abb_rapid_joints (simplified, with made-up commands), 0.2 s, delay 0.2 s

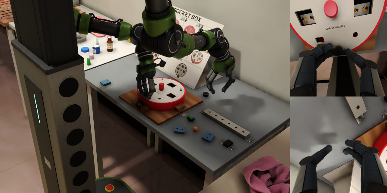R joints -12 7 69 -30 -52 -125, 529 -162 67, -6 3 -100, -87 49 7, 33, tips 0 -25 146, 12 24 146, -12 24 146. L joints -38 -16 94 39 -65 102, 272 -3 74, 0 2 -100, -23 -97 -2, 31, tips 0 24 145, 12 -23 146, -12 -23 146. Torso joints 816. Base. Camera -493 -922 836, 53 65 -55, 77 -63 1
T_ROB_R: MoveAbsJ [-12.1,7.3,69.4,-29.6,-52.0,-125.3], v10, fine, tool0;
T_ROB_R: g_MoveTo 32.7;
T_ROB_R: Set_thumb [0.0,-25.4,145.6];
T_ROB_R: Set_index [11.5,24.4,146.5];
T_ROB_R: Set_middle [-11.5,24.5,146.5];
T_ROB_L: MoveAbsJ [-37.6,-15.8,93.7,39.1,-65.5,101.9], v10, fine, tool0;
T_ROB_L: g_MoveTo 30.6;
T_ROB_L: Set_thumb [0.0,24.5,145.2];
T_ROB_L: Set_index [11.5,-23.4,146.3];
T_ROB_L: Set_middle [-11.5,-23.0,146.4];
Set_torso [816.3];
Set_base [0.0,0.0,0.0];

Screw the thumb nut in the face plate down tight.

T_ROB_R: MoveAbsJ [-12.1,7.4,69.3,-29.6,-52.0,-125.3], v10, fine, tool0;
T_ROB_R: g_MoveTo 32.9;
T_ROB_R: Set_thumb [0.0,-25.9,145.5];
T_ROB_R: Set_index [11.5,24.6,146.4];
T_ROB_R: Set_middle [-11.5,24.6,146.4];
T_ROB_L: MoveAbsJ [-39.3,-18.1,95.3,36.5,-54.8,114.7], v60, fine, tool0;
T_ROB_L: g_MoveTo 18.6;
T_ROB_L: Set_thumb [0.0,17.9,145.2];
T_ROB_L: Set_index [11.5,-17.0,146.3];
T_ROB_L: Set_middle [-11.5,-15.4,146.5];
